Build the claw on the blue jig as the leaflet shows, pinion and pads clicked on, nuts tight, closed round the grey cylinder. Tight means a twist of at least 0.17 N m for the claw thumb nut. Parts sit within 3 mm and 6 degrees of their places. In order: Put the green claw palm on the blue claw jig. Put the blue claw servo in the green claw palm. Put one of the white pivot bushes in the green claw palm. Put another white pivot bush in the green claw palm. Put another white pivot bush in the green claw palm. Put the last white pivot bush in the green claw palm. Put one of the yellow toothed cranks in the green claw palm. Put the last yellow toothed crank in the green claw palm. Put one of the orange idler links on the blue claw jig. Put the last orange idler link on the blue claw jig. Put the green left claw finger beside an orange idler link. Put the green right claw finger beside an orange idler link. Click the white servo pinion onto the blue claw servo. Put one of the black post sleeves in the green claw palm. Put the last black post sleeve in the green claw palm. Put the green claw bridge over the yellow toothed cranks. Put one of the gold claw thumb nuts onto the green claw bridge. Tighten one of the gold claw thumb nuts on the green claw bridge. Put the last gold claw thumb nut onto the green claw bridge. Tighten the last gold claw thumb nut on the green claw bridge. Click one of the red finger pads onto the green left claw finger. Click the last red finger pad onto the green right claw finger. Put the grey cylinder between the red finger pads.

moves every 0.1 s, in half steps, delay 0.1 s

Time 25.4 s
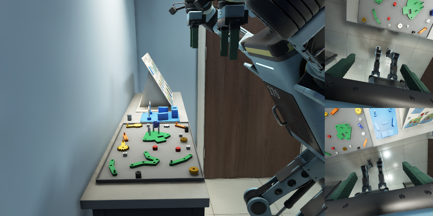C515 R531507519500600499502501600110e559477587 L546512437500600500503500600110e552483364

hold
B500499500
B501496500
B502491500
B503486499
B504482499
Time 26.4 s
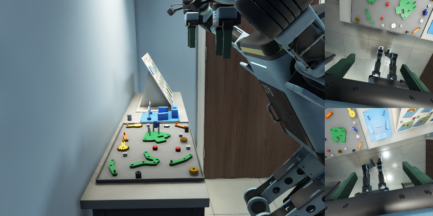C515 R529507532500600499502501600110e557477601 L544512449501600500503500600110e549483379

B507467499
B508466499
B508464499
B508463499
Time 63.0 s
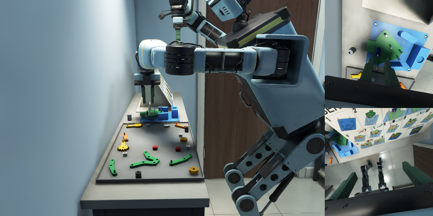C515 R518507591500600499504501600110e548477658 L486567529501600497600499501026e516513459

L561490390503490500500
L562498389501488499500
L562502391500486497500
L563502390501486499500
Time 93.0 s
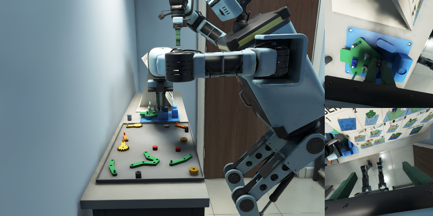C515 R518507591500600499504501600110e548477658 L497578540501600501600499499012e514520464

L501512499
L501510499
L501510499
L501508499
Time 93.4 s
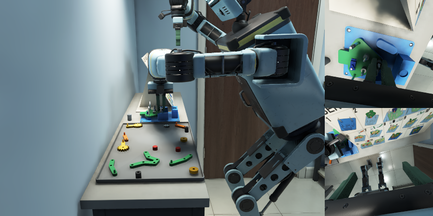C515 R518507591500600499503501600110e548477658 L497580540501600501600499499012e514520464

L501506499
hold
hold
L501500499500500500510
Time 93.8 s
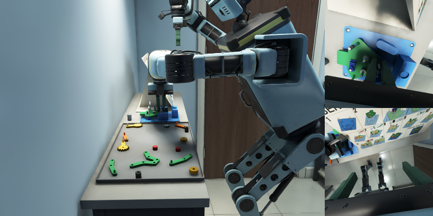C515 R519507591500600499503501600110e548477658 L497580540501600501600499499012e514521464

hold
L500500500
hold
L499494501
L500464500
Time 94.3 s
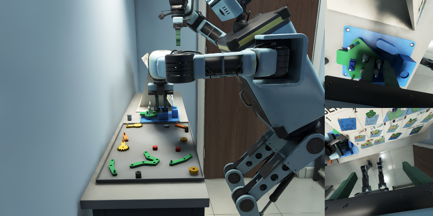C515 R519507591500600499503501600110e548477658 L497581539501600501600499499022e514521464

L497434494497504500505
L476436470492524500500
L455454442485548502500
L445476430482560505500e508472477
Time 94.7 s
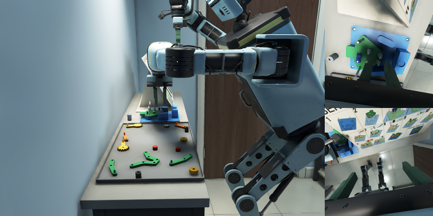C515 R519507591499600499503501600110e548477658 L494569535500600496599499487027e515514462

L443490429480564506500e508478477
L445498433481564509500e508486477
L447500437482564513500e511492467
L447500440484566515500e514494461
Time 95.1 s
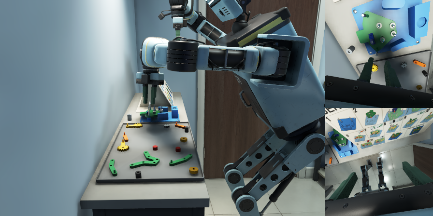C515 R519507591500600499503501600110e548477658 L482567520490598485582499442027e517510456

L444506440485566516500e518494454
L442516441487564518500
L445530444489560517500
L463544460493548513500
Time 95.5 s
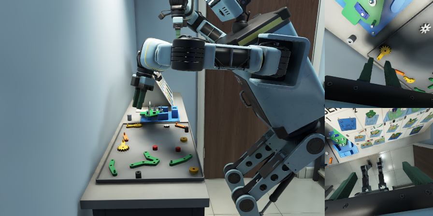C515 R519507591500600499503501600110e548477658 L469569507470594484545499411027e521511445

L479546481496532510500
L493530493499516507500
L499508499500506503500
hold
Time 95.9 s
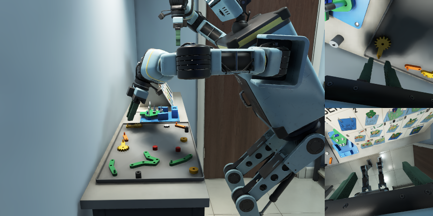C515 R518507591500600499503501600110e548477658 L465577503461592489526500403027e523515441

hold
L499518501
L499536501
L500540500
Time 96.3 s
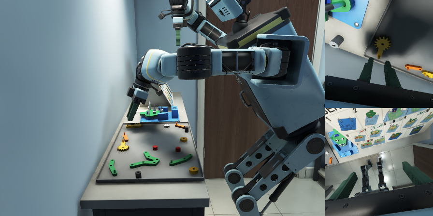C515 R519507591500600499504501600110e548477658 L465579503461592490525500403027e523517442

L500532500
L501518501
L501506501500500500473
hold
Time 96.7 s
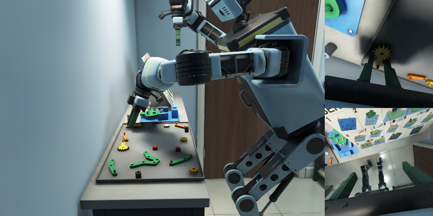C515 R519507591500600499503501600110e548477658 L465585503462592490526500403027e523519442

hold
hold
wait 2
L500498500
L500482500
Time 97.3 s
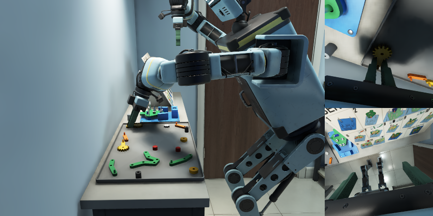C515 R519507591500600499503501600110e548477658 L465585503461592489526500403012e523519442

L500464500500494500500e501476499
L506444500500470500500e492466517
L511434502500444500500e484464535
L517438508500430500500
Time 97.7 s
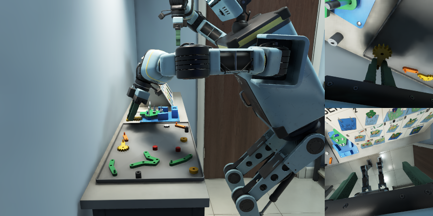C515 R519507591500600499503501600110e548477658 L467574503464592482546500411012e521513445

L523448516500426500500
L531460523499426499500
L535470527499428499500e481482559
L541482529499428499500e485468557
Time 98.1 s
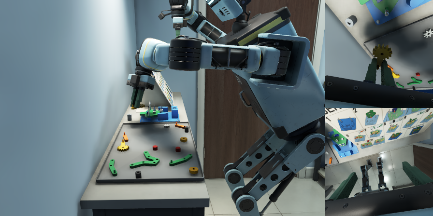C515 R519507591500600499504501600110e548477658 L473565508480591465586499449012e517509457

Re500500500 L541488532501428499500e492454558
L541494535501428499500e497450557
L544498538500426500500e498464552
L547500541500426500500e498478547
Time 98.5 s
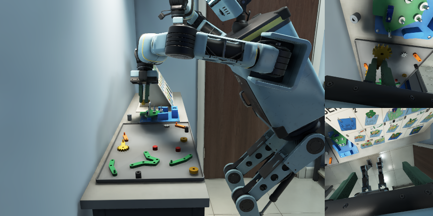C515 R519507591500600499504501600110e548477658 L482563515502591459600499502012e516500469

L547504543501428499500e497494535
L549510548501428499500e495506528
L549522545500434500500
L530530530500460500500
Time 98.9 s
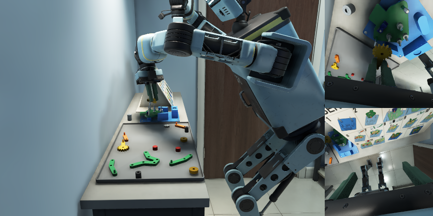C515 R519507591499600499503501600110e548477658 L493565525522591466585499552012e515500476

L510534509500486500500
L501522501
hold
hold
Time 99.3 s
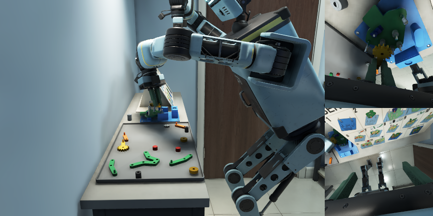C515 R519507591500600499503501600110e548477658 L494570526524591467582499558011e514503476

L499500499
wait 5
L499502499
L499506499499500499500
L500510500497502497500
L500510500
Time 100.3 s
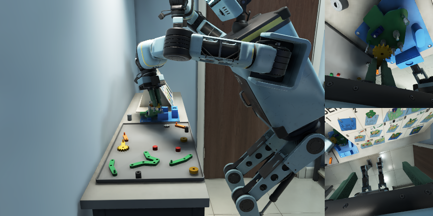C515 R519507591500600499503501600110e548477658 L494571526525591466582499557011e514504477

L500510500
L500510500
L500512500
L500512500
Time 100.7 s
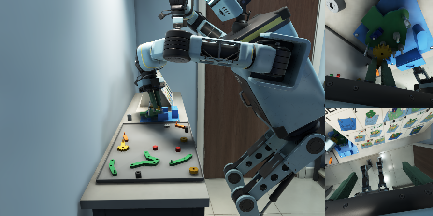C515 R519507591500600499503501600110e548477658 L494573526525590466582499557011e514505477

L500512500
L500510500
L500510500
L500510500
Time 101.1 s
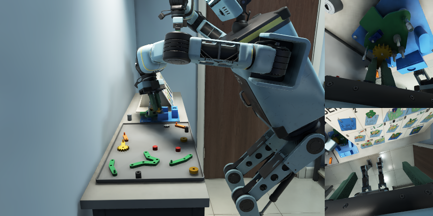C515 R519507591500600499503501600110e548477658 L494576526525590466582499557011e513507477

L500508500
L500504500
hold
hold
L500502500500500500510
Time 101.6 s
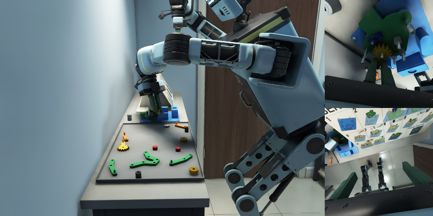C515 R519507591500600499503501600110e548477658 L494577526525591466582499557011e513507477

hold
hold
hold
L500486500
